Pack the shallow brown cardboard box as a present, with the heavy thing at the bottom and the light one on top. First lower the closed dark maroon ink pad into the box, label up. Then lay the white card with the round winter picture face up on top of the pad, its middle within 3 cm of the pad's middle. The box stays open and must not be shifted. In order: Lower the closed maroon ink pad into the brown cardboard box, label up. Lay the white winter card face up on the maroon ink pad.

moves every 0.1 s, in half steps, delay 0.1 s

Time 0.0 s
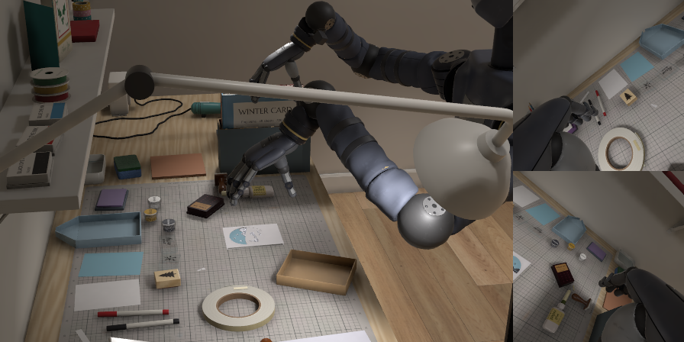C524 R515663720500600500401500488096t515488623i521606624m504606625r487607622l472604602e578658779 L504673603500600500599500512096t515512623i521394624m504394625r487393622l472396602e572660548

hold
R498502499
R491506494498502499500
R480516486493506495500e487502490
R466530476490510492500e478502485
R455544467489512489500e470506477
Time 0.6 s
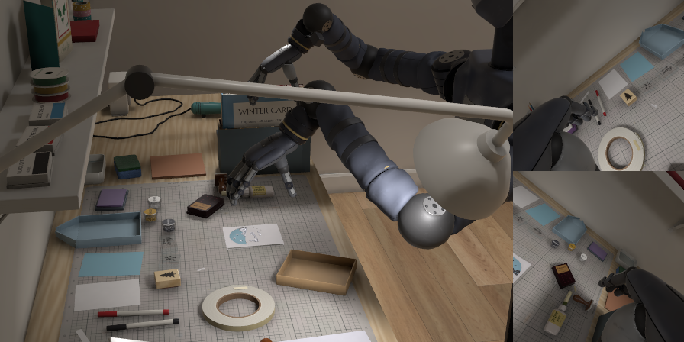C524 R512665718502600496400502491096t515488623i521606624m504606625r487607622l472604602e575658777 L504673603500600500599500512096t515512623i521394624m504394625r487393622l472396602e572661548

R447556460489516489500e464508471
R440566455490520487500e459500467
R436578451492524488500e455500461
R434586450495526490500e455502456
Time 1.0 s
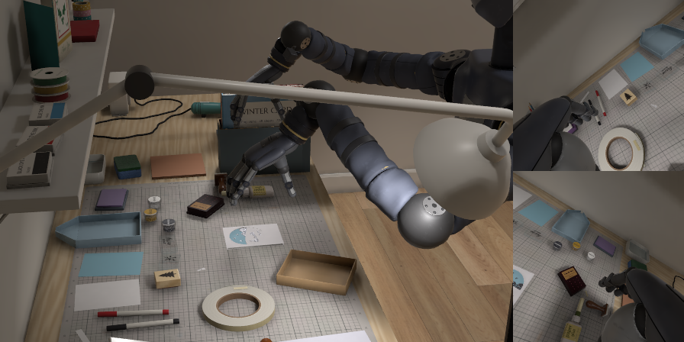C524 R500679708511599488401512504096t515488623i521606624m504606625r487607622l472604602e566659770 L504673603500600500599500512096t515512623i521394624m504394625r487393622l472396602e572661548

R435594453499526491500e452498449
R438596461504526495500e454496447
R442592468506526500500e460494450
R444584478509526504500e460486448
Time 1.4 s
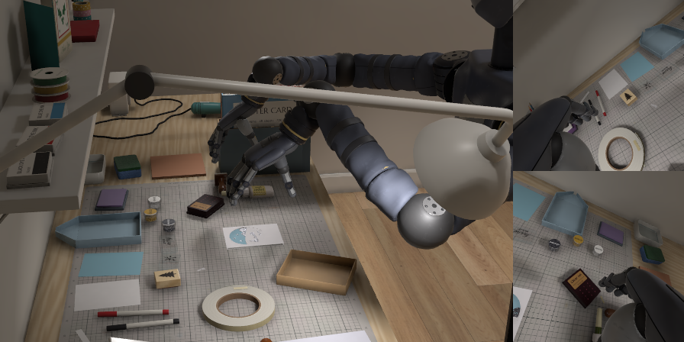C524 R486699698515598486404518523096t515488623i521606624m504606625r487607622l472604602e556658758 L503673603500600500599500512096t515512623i521394624m504394625r487393622l472396602e572660548

R447576488512524507500e463486447
R449562497515520512500e470490451
R455548504515516512500e478490459
R462534509513514511500e482490465
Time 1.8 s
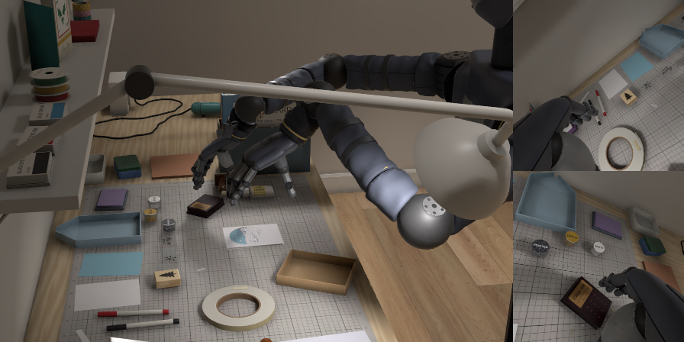C524 R476714696509599492408511539096t515488623i521606624m504606625r487607622l472604602e550656750 L503673603500600500599500512096t515512623i521394624m504394625r487393622l472396602e572660548

R469524507509510510500e487488473
R476514506507506509500e492494482
R488506504504504506500e495496490
Re499496497
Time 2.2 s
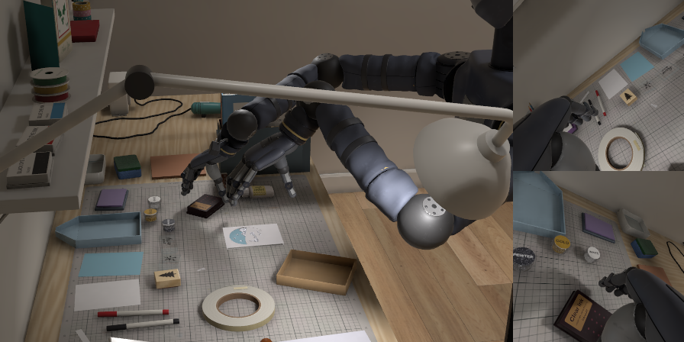C524 R468720698501600500411501546096t515488623i521606624m504606625r487607622l472604602e547654743 L503673603500600500599500512096t515512623i521394624m504394625r487393622l472396602e572660548

hold
R500500500
hold
Rt500504501i500496501m500496500r500496500l500497502
R502504501m500495500r500495500
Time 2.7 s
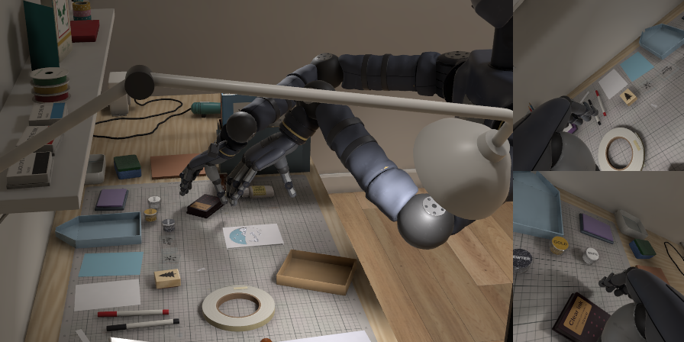C524 R467720699500600500412500547096t515489623i521605625m504606625r487606622l472604603e547654742 L504673603500600500599500512096t515512623i521394624m504394625r487393622l472396602e572660548

R502508501i500494501m500495500r500495500l500497502
R502510501t500506500i500495500m500495500r500495500l500496502
R502512501t500503501i500499500m500499500r500496500
R503512499t500516502i500494501m500496500
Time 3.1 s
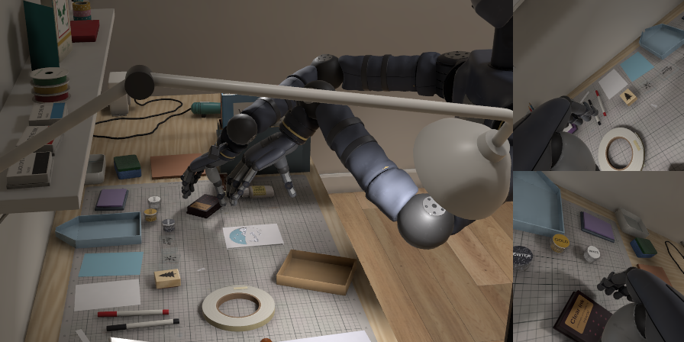C524 R468722699500600500412500547088t515495624i521598625m504599625r488599622l472599605e547655742 L504673603500600500599500512096t515512623i521394624m504394625r487393622l472396602e572660548

R503510499500502500500t500501500i500499500
R502510501t500514501i500492501m500496500
R502510501t501527498i500485501m500492500
R502510501t500495499i500502499m500501500
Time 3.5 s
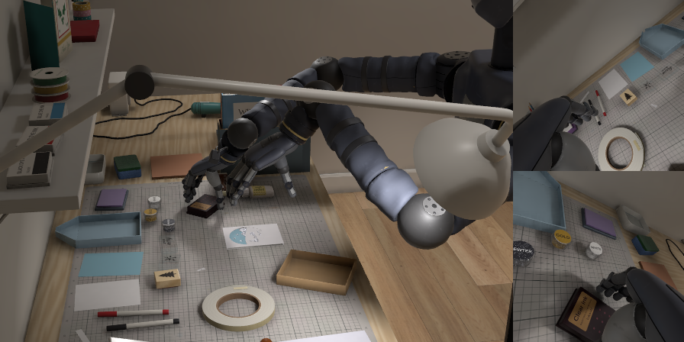C524 R468724699500600500412500548074t515505626i521593626m504596625r488598622l472598606e547656742 L504673603500600500599500512096t515512623i521394624m504394625r487393622l472396602e572660548

R500512500m500502500
R500512500t499478498i500511498m500504500
R500512500t500491499i500504500
R500510500t500498499
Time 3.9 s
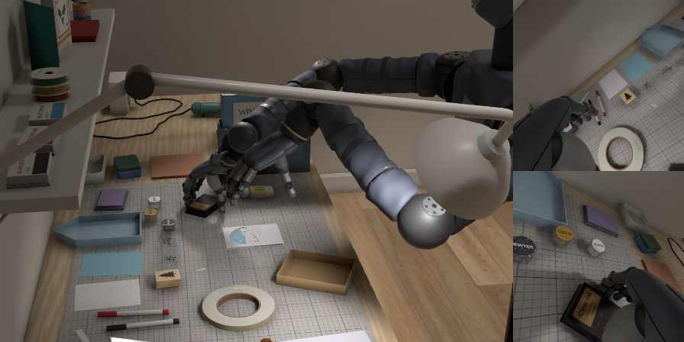C524 R468727699500600500412500548086t515496624i521598625m504596625r488598622l472598606e547658742 L504673603500600500599500512096t515512623i521394624m504394625r487393622l472396602e572660548

R500500500t500501500
hold
R500500500m500501500
Rm500501500
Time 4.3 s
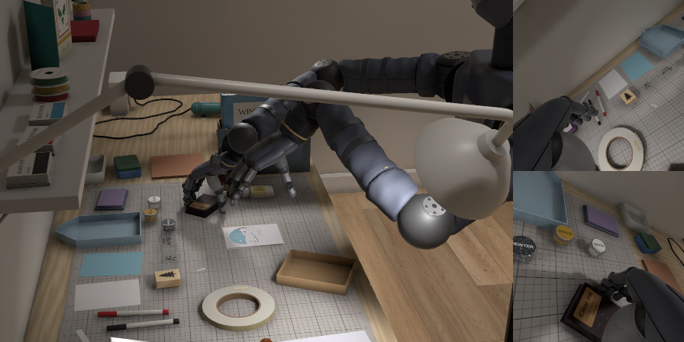C524 R468727699500600500412500548085t515497624i521597626m504596625r488598622l472598606e547658742 L503673603500600500599500512096t515512623i521394624m504394625r487393622l472396602e572661548

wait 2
Rt500504500i500498500m500497500r500497500
Rt500512500i500489500m500488500r500488500l501494503
Rt500512500m500488500r500488500
Rt500512500i500490499m500488500r500488500l500493503
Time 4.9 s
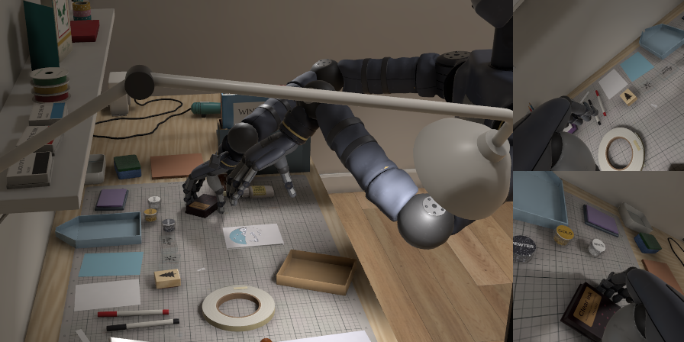C524 R468727699500600500412500548067t515506624i521589626m504588625r488588622l473594608e547658742 L504673603500600500599500512096t515512623i521394624m504394625r487393622l472396602e572660548

Rt500511500i500490500m500488500r500488500l500489502
Rt500504500i500493500m500493500r500496500l500489501
Rt500505500i500499500m500499500r500498500l500493500
Rt500512499i500498500r500499500
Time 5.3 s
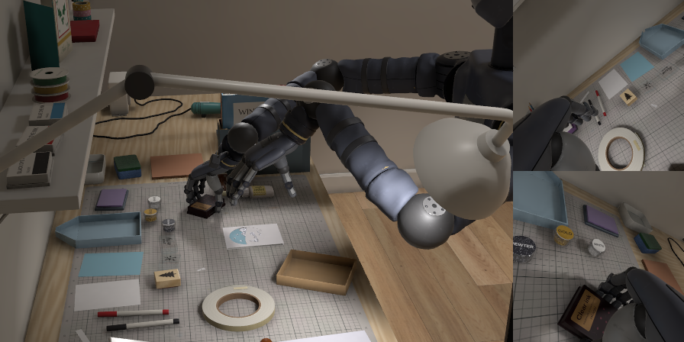C524 R468727699500600500412500548056t515510625i521582626m504581625r488580622l473582610e547658742 L504673603500600500599500512096t515512623i521394624m504394625r487393622l472396602e572660548

Rt500508500i500501500m500502500
Ri500497500m500498500l500498500
Rt500507500i500496500
Rt500509499i500495500m500496500
Rt500510499i500495500l500499500
R500498500
R500484500t500509499
R500464500m500497499
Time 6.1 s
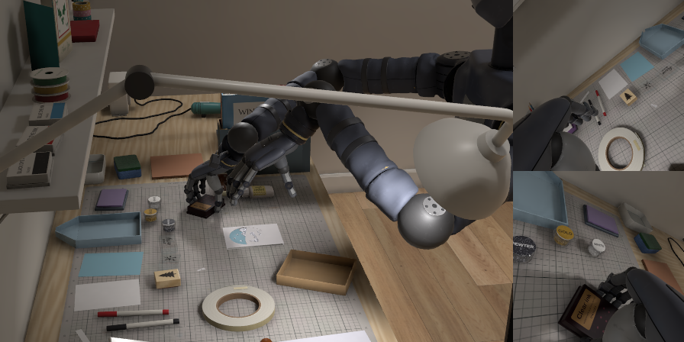C524 R468727699500600500412500548055t515513625i521583626m504583626r487581622l472579609e547657742 L504673603500600500599500512096t515512623i521394624m504394625r487393622l472396602e572661548

R507442494
R514430486t499511498i500494499m500495499l500499500
R534444464500498500500t499513498i500493499r500497499
R555472442500494500500e497480497
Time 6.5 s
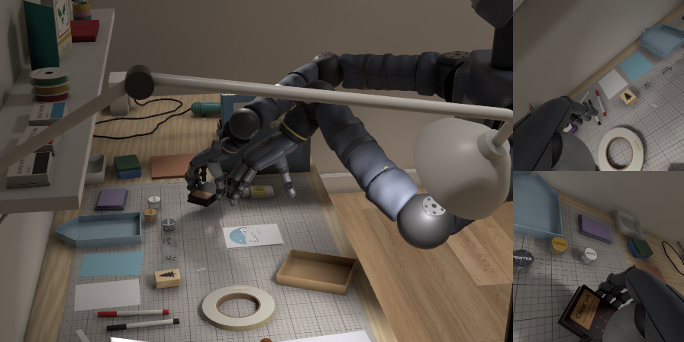C524 R470716697500600500412500548054t515513624i521582626m504582625r487581622l472579609e547653744 L504673603500600500599500512096t515512623i521394624m504394625r487393622l472396602e572660548

R567492430500492500500t500516498i500493499m501495499l500499500e497488492
R567496428500494500500e493496484
R569500428500494500500t500518498i500492500e490498477
R569500428501494498500t500519497i500491499m500494499
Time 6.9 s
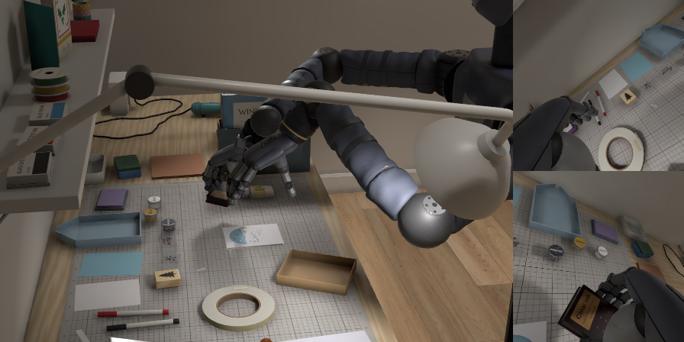C524 R483712683499600500410500544053t515513624i521581625m504581625r487581621l472578609e546650742 L504673603500600500599500512096t515512623i521394624m504394625r487393622l472396602e572660548

R567498428501494498500t500520497
R570500427500494500500t500521497i500490499r500497500
R569500428500494500500t501522496i500489499m500493499
R567500428499494497500e486502447
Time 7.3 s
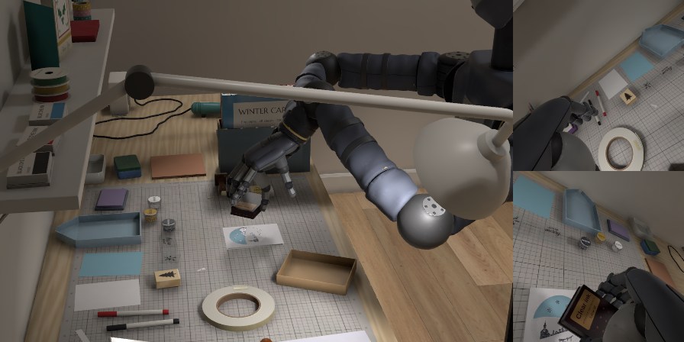C524 R501712665499600500408499539052t515514624i521581625m504581625r487581621l472578609e543652732 L504673603500600500599500512096t515512623i521394624m504394625r487393622l472396602e572661548

R567500428499492497500e488502444
R567498428500492500500e489506440
R564498424500492500500e490504432
R561500423500494500500
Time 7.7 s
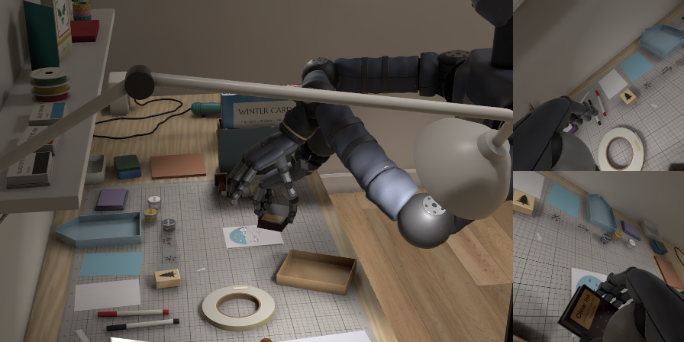C524 R514712651500600500406500534052t515514624i521582625m504581625r487581622l472578609e541652723 L503673603500600500599500512096t515512623i521394624m504394625r487393622l472396602e572660548

R554500418500496500500
R549500414501496498500
R542500416501494498500e506504414
R535502421498494499500e510502420
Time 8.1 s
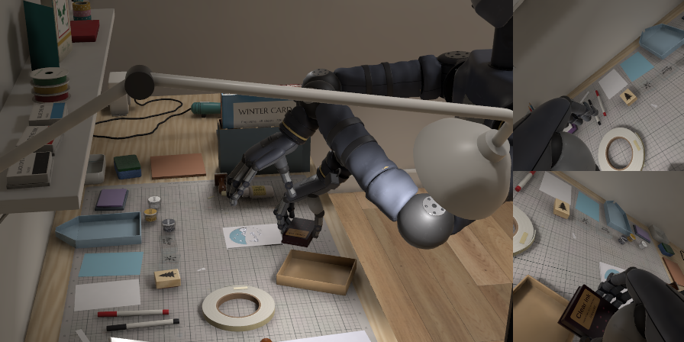C524 R527712631500600501405500530052t515514624i521582625m504581625r487581622l472578609e541654700 L504673603500600500599500512096t515512623i521394624m504394625r487393622l472396602e572661548

R526508433
R521516446500496500500
R512524468e511526468
R506530490e507540492
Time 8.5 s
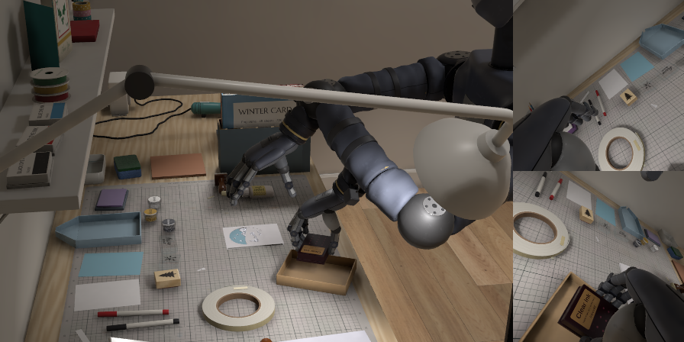C524 R533714617500600501404500527052t515514624i521582625m504581625r487581622l472578609e544657689 L504673603500600500599500512096t515512623i521394624m504394625r487393622l472396602e572660548

R500520500497500501500e504530501
R499506502t499522496r501496500e501512503
hold
hold
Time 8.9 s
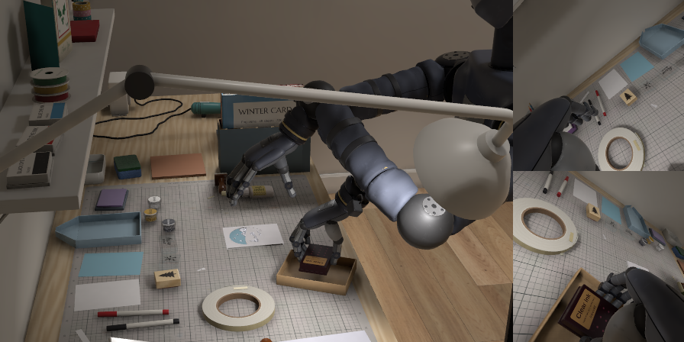C524 R533718617500600500404500527052t515514624i521582625m504582625r488581622l472578609e544661689 L503673603500600500599500512096t515512623i521394624m504394625r487393622l472396602e572660548

R499512502
R497522503
R497526501
R500526500e506528500
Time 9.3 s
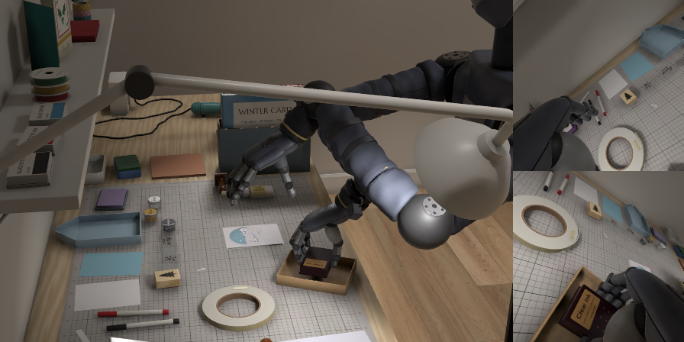C524 R533720617500600500404500527052t515514624i521582625m504582625r488581622l472578609e544663690 L504673603500600500599500512096t515512623i521394624m504394625r487393622l472396602e572661548

R502522501e506530500
R500516500e506524500
hold
hold
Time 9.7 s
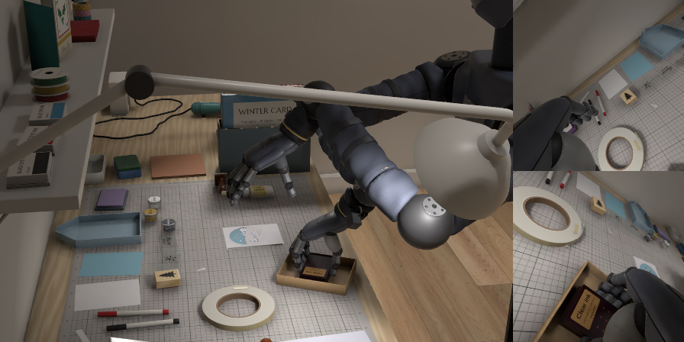C524 R533725617500600500404500527052t515514624i521582625m504582625r488581622l472578609e546669690 L503673603500600500599500512096t515512623i521394624m504394625r487393622l472396602e572660548

hold
hold
Rt500511499i500494500m500496500r500498500
Rt501500500i500500501m500499500r500499500
Rt500498500i500501500m500501500r500502500l500502500
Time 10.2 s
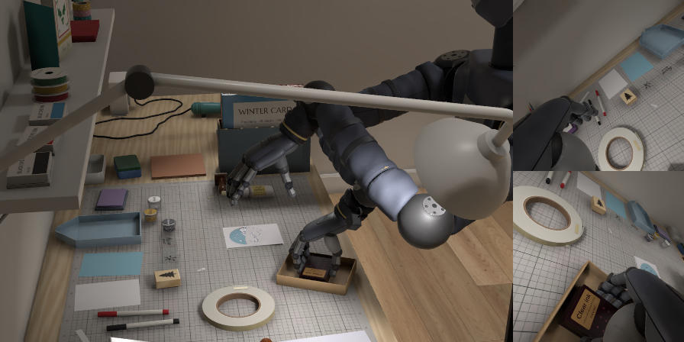C524 R533725617500600500404500527053t515514624i521582625m504582625r488581622l472578609e546669690 L504673603500600500599500512096t515512623i521394624m504394625r487393622l472396602e572660548

Rt500498500i500503500m500503500r500503500l500503500
Rt499497500i500504500m500504500r500505500l500505500
Rt500492500i500508500m500508500r500508500l500510500
Ri500505500m500505500l500511499
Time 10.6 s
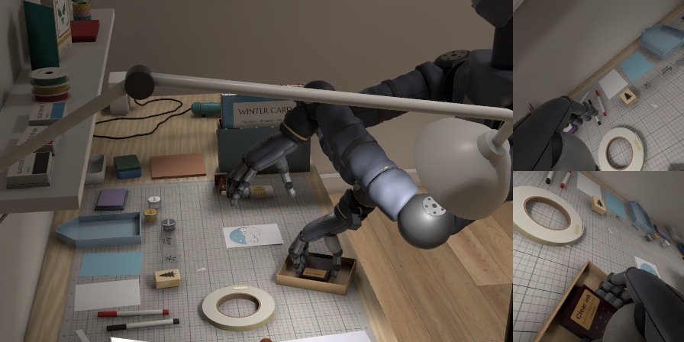C524 R533725617500600500404500527063t515509624i521587626m504587625r488587622l472585610e546669690 L504673603500600500599500512096t515512623i521394624m504394625r487393622l472396602e572660548

Rt500495500
hold
hold
R499488502
R499466502
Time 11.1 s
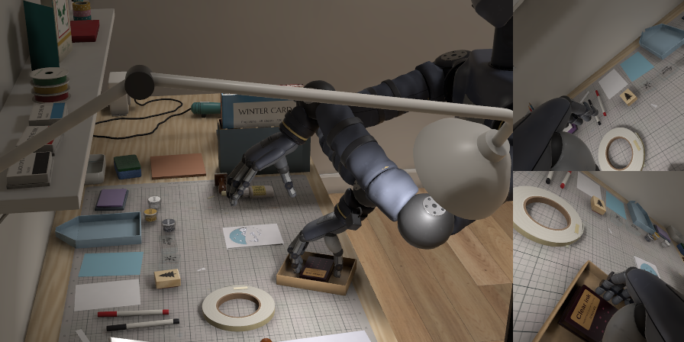C524 R533725617500600500404500527071t515504624i521590626m504589625r488590622l472592608e545668690 L504673603500600500599500512096t515512623i521394624m504394625r487393622l472396602e572660548

R500450500
R502446501
R502458501
R500480500
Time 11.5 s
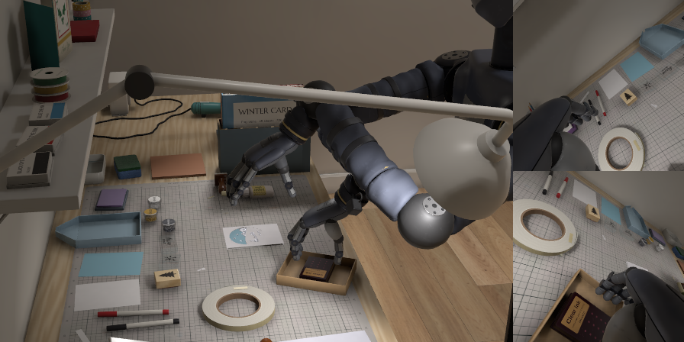C524 R533715617500600499404500527071t515504624i521590626m504589625r488590622l472592608e544664690 L504673603500600500599500512096t515512623i521394624m504394625r487393622l472396602e572660548

hold
hold
hold
Ri499501500m500499500
Rt500496500i498505500m500487497r500493499l500499500
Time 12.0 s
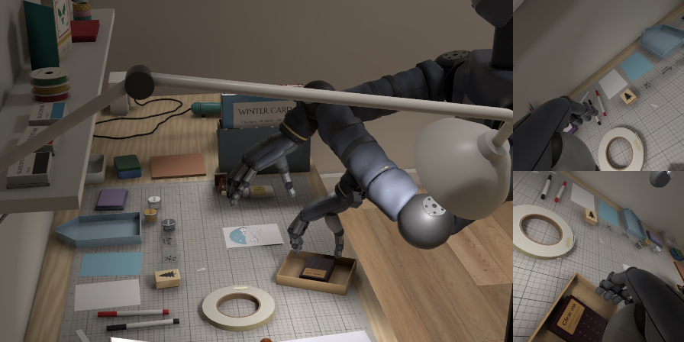C524 R533713617500600500404500527071t515504624i521590626m504589625r488590622l472592608e544663690 L504673603500600500599500512096t515512623i521394624m504394625r487393622l472396602e572660548

Rt500491500i496510500m501466482r500471490l503481503
Rt500487499i495513498m502460463r502453467l506455490
Rt500488499i496510498m502469459r502460452l507449465
Rm501487471r502481459l503470452
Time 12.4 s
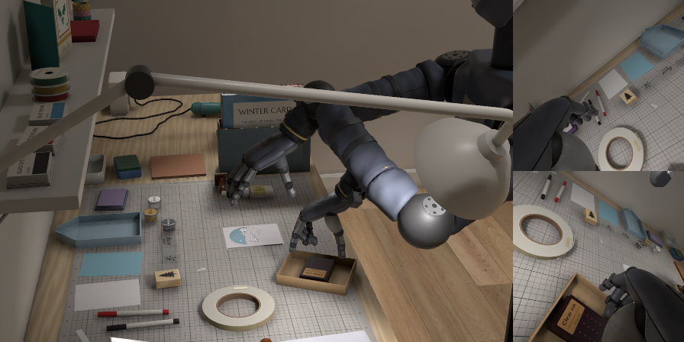C524 R533713617500600500404500527068t515493624i517602625m505550598r488550601l476557606e544663690 L504673603500600500599500512096t515512623i521394624m504394625r487393622l472396602e572660548

Rr501496477l501492465
Rm500499494
Rm500500495r500500496l500501495
R495500513t500511502i500492502l500501496
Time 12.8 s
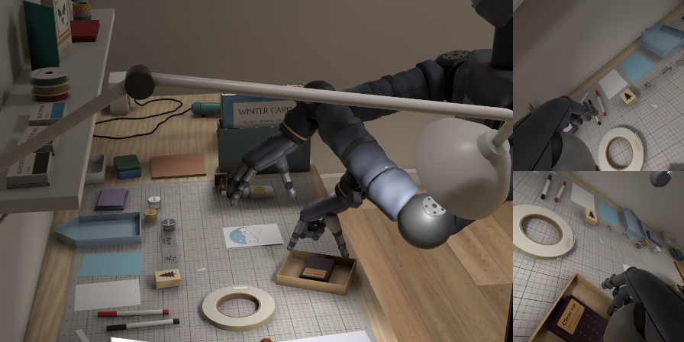C524 R533713617500600500404500527071t515488623i515606624m506543576r490540568l478539563e544663690 L504673603500600500599500512096t515512623i521394624m504394625r487393622l472396602e572660548

R487500533500496500500t500516501i500489501
R478502551501490498500t500514500i500488501e486488557
R469502563501488498500t500509495i500488494
R460502564500490500500t501509489i500487487
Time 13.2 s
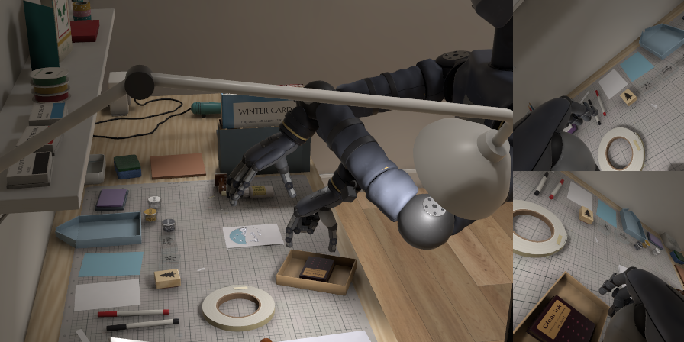C524 R528714627501600500402501521047t515505623i515590624m506543574r490540566l478539560e542662702 L504673603500600500599500512096t515512623i521394624m504394625r487393622l472396602e572661548

R453502559500490500500t501511484i501487483
R446502554501488498500t501510487i501490488
R442502550499484497500t501512492i501490495
R439502547499484497500t501510497i501491499
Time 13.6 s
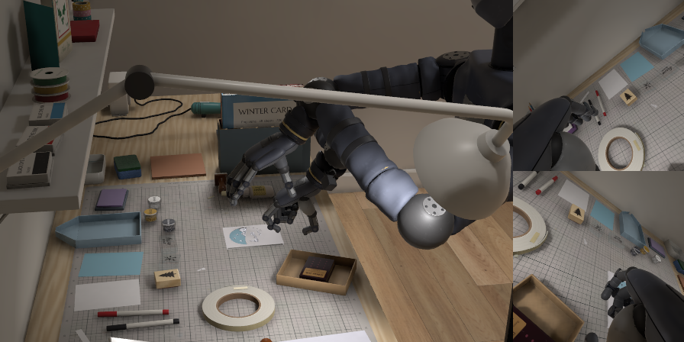C524 R518714638501600500401501514028t516516608i516576608m506543574r490540566l478539560e541661714 L504673603500600500599500512096t515512623i521394624m504394625r487393622l472396602e572661548

R437504546500484500500t500505499i500495500e505486553
R437504544500484500500i501497500
R436502541500486500500i500499500
R436500541500486500500
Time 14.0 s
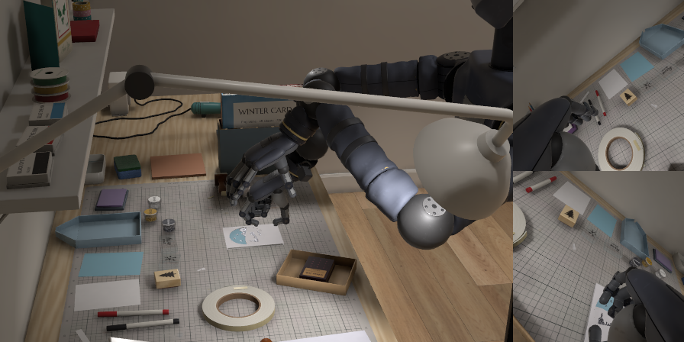C524 R504715648502600500400502501017t517523607i517569608m506543574r490540566l478539560e542659726 L504673603500600500599500512096t515512623i521394624m504394625r487393622l472396602e572661548

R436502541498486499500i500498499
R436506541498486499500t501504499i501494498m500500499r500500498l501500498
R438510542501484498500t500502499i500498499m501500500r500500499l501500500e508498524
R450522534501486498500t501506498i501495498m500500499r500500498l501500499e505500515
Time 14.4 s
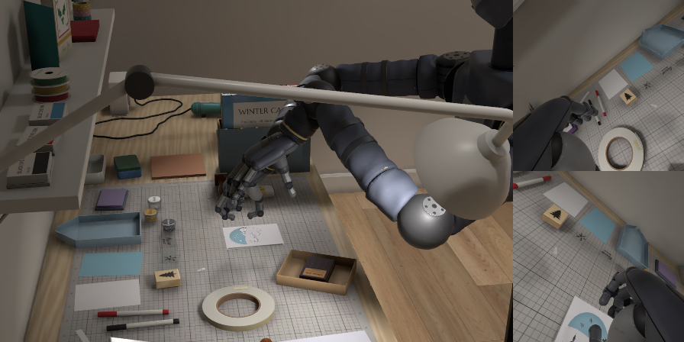C524 R490716657503600500401503490014t517525606i518565607m506543573r490540565l479539559e544658733 L504673603500600500599500512096t515512623i521394624m504394625r487393622l472396602e572661548

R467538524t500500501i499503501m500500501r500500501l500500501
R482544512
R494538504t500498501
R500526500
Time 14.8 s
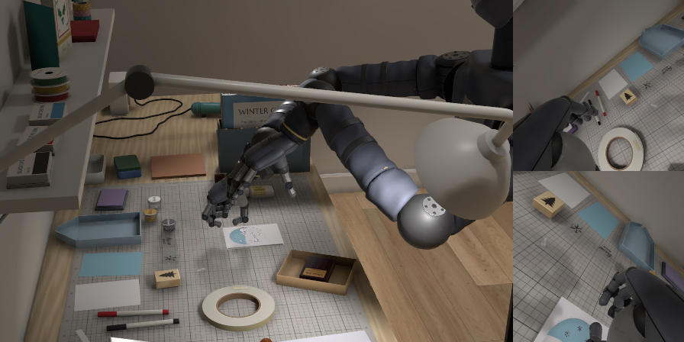C524 R483725661504600501401504486014t517526606i517568608m506543574r490540566l479539559e545662735 L503673603500600500599500512096t515512623i521394624m504394625r487393622l472396602e572661548

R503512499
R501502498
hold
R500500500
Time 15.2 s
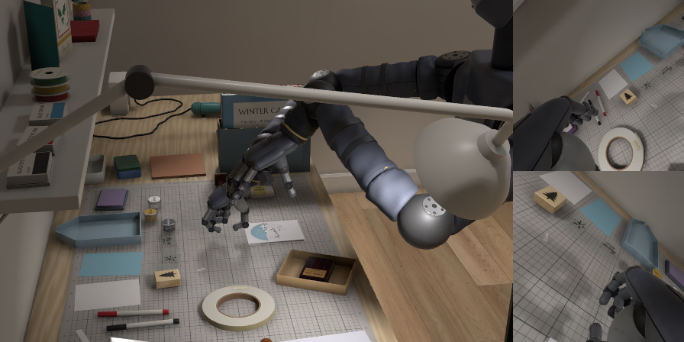C524 R483726661504600501401504486014t517526606i517568608m506543574r490540566l478539560e545663734 L504673603500600500599500512096t515512623i521394624m504394625r487393622l472396602e572661548

hold
hold
R515496506
R533490513
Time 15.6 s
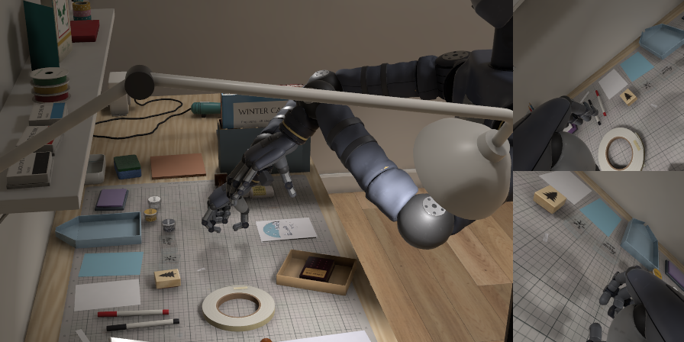C524 R484726661504600501401504486014t517526606i517568608m506543574r490540566l478539560e545663735 L503673603500600500599500512096t515512623i521394624m504394625r487393622l472396602e572661548

R551490518
R560492524e515492543
R558500523e515494538
R549506517e515498534
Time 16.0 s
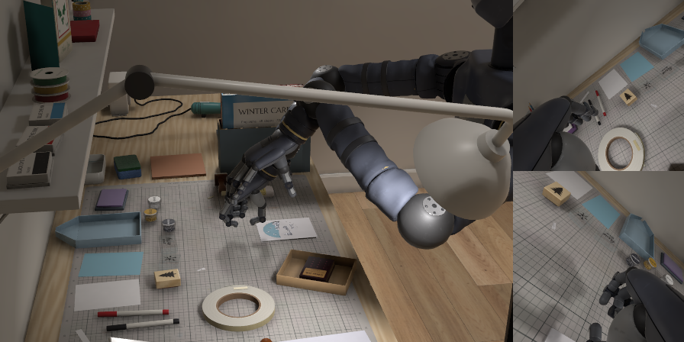C524 R495725666503600501401503486014t517526606i517568608m506543574r490540566l478539560e548662742 L504673603500600500599500512096t515512623i521394624m504394625r487393622l472396602e572661548

R540510514
R530508512
R519504507
hold
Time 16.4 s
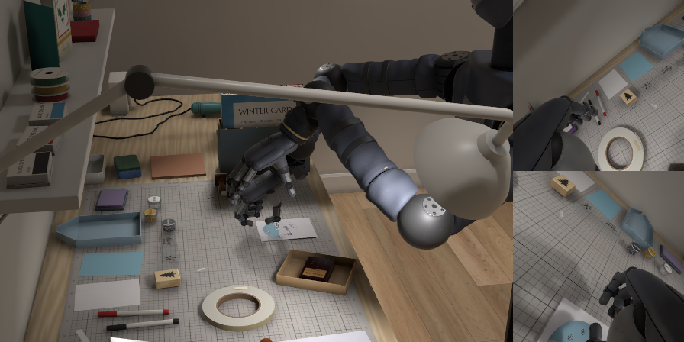C524 R503726668504600501401504486014t517526606i517568608m506543574r490540566l478539560e550662748 L504673603500600500599500512096t515512623i521394624m504394625r487393622l472396602e572661548

R500500500500500500500
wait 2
R500504500
R500508500
R502512501
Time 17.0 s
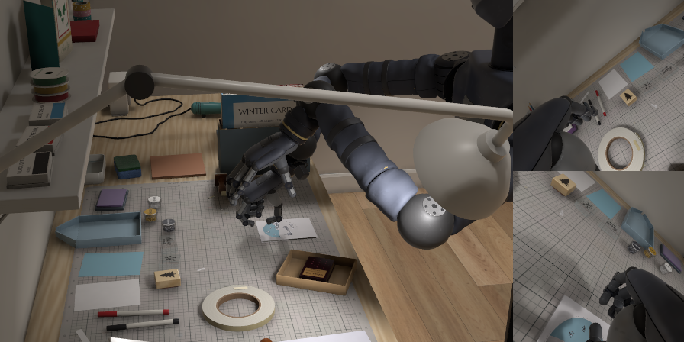C524 R503727669504600501401504486014t517526606i517568608m506543574r490540566l478539560e551663748 L504673603500600500599500512096t515512623i521394624m504394625r487393622l472396602e572661548

R502512501
R500512500
R500510500
R500510500
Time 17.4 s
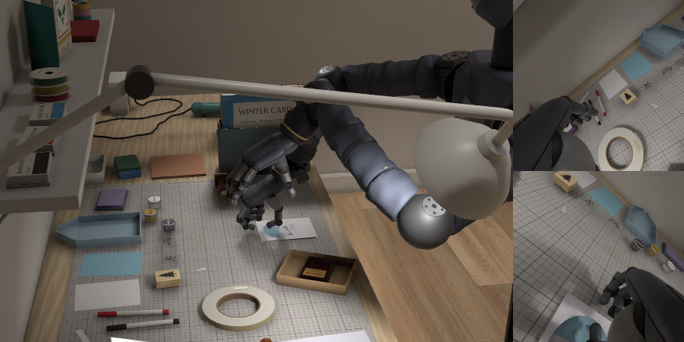C524 R503729669504600501401504486014t517526606i517568608m506543574r490540566l478539560e551664748 L504673603500600500599500512096t515512623i521394624m504394625r487393622l472396602e572661548

R500510500
R500512500
R500512500
R502508501
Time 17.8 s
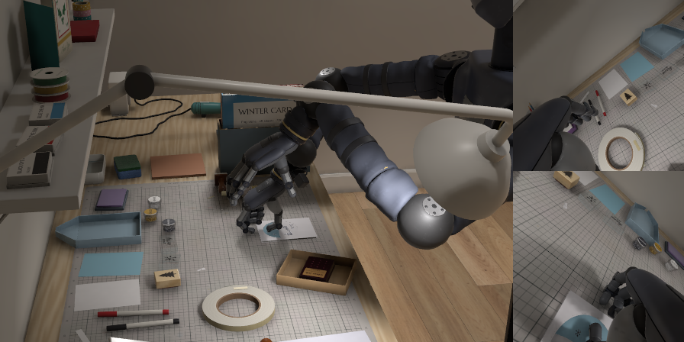C524 R503731669503600501401503486014t517526606i517568607m506543574r490540566l478539560e551665748 L504673603500600500599500512096t515512623i521394624m504394625r487393622l472396602e572661548

R500500500i500501501
R500500500
hold
hold
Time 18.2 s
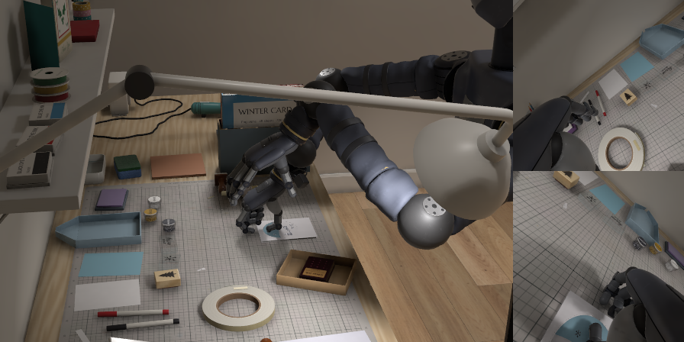C524 R503732669503600501401503486014t517526606i517567607m506543574r490540566l478539560e551665748 L504673603500600500599500512096t515512623i521394624m504394625r487393622l472396602e572661548

Ri499501501
hold
Rt500503500i500498501
Rt500505500i500496500
R502502501i500495500
Ri500495500
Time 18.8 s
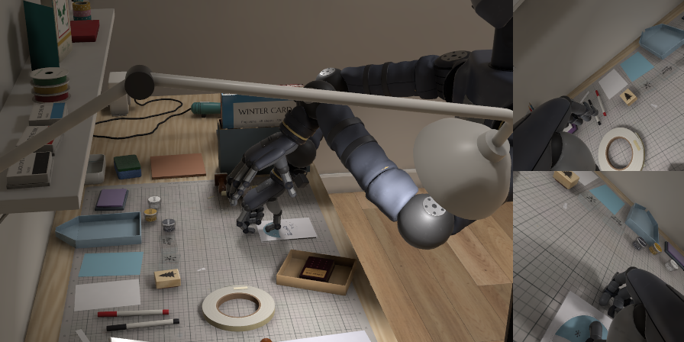C524 R503731669503600501401503486010t517529606i517565608m506543574r490540566l478539560e551665748 L504673603500600500599500512096t515512623i521394624m504394625r487393622l472396602e572661548

Rt500502500i500495500
Ri500495500
Rt500502500i500495500
Rt500503500i500495500
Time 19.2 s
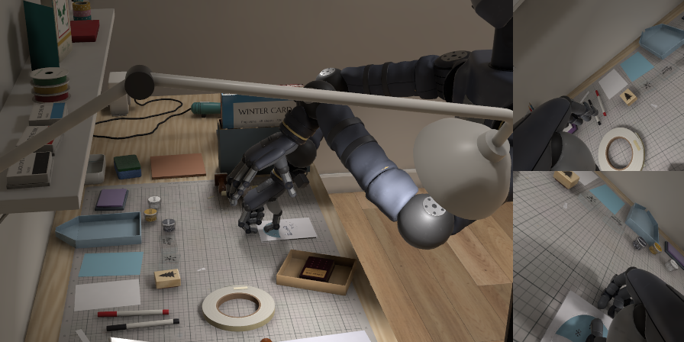C524 R503731669503600501401503486005t517532606i518561608m506543574r490540566l478539560e551665748 L504673603500600500599500512096t515512623i521394624m504394625r487393622l472396602e572661548

Rt500503500i500495500
Rt500503500i500495500
Rt500499500i500499500
Rt501501498i501498498m500500499r500500499l500500499
Rt501504497i501496497m500500497r500500497l500500497
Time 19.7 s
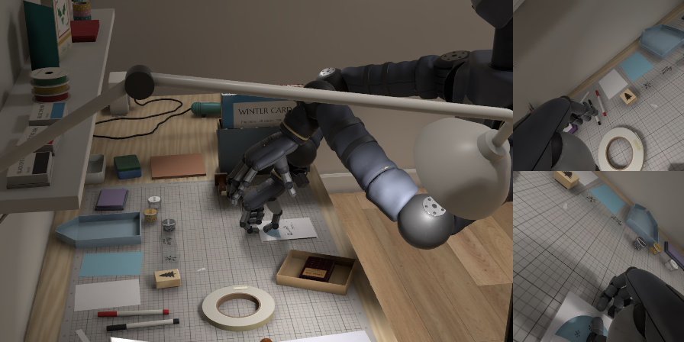C524 R503731669503600500401503486001t517533607i518557608m506543574r490540566l478539560e551665748 L504673603500600500599500512096t515512623i521394624m504394625r487393622l472396602e572661548

Rt501506497i501495497l501500497
Rm500500497r500500497
Ri501494498m500500497r500500497l501501498
Rm500500497l501501498
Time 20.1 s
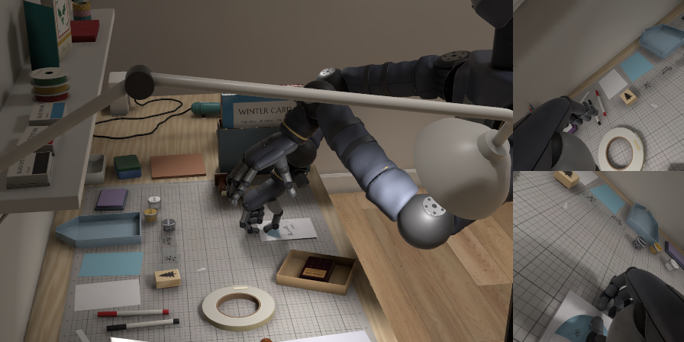C524 R503731669503600501401504486001t518534606i519557607m506543570r490540562l479540556e551665748 L504673603500600500599500512096t515512623i521394624m504394625r487393622l472396602e572661548

Rm500500497r500500497l500500498
Rm500500497r500500497l500500498
R500500500
R500486500m500500497r500501497l500501498
